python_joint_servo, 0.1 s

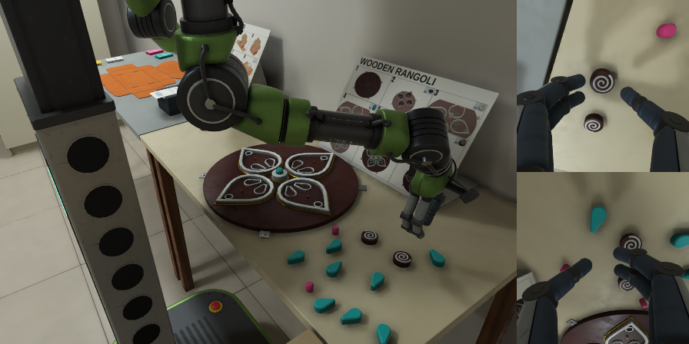R joints 34 -8 88 32 -53 126, 414 -391 75, 0 1 -100, -99 -10 0, 25, tips 0 -22 145, 12 21 147, -12 21 146. L joints 44 14 57 36 -90 61, 423 464 46, 0 0 -100, 36 -93 0, 42, tips 0 30 145, 12 -29 147, -12 -29 147. Torso joints 808. Base. Camera -180 -726 598, 45 72 -53, 83 -56 -5
right.servo_j([0.601, -0.134, 1.536, 0.559, -0.918, 2.205])
right.gripper.move(0.025)
right.move_thumb(0.000, -0.022, 0.145)
right.move_index(0.012, 0.021, 0.147)
right.move_middle(-0.012, 0.021, 0.146)
left.servo_j([0.775, 0.253, 0.989, 0.635, -1.565, 1.057])
left.gripper.move(0.042)
left.move_thumb(0.000, 0.030, 0.145)
left.move_index(0.012, -0.029, 0.147)
left.move_middle(-0.012, -0.029, 0.147)
torso.move(0.808)
base.move(0.000, 0.000, 0.000)

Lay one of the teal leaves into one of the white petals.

right.servo_j([0.675, -0.044, 1.389, 0.566, -0.855, 2.187])
right.gripper.move(0.026)
